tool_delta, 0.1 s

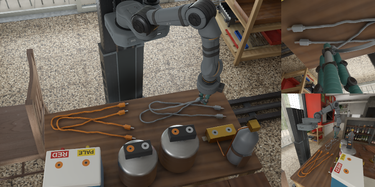R 335 1153 912, 11 97 20, -83 20 -52, 21. Base. Camera 1265, 1 77 63, 100 -1 0

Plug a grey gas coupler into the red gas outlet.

R529506487484499497480 B500500500
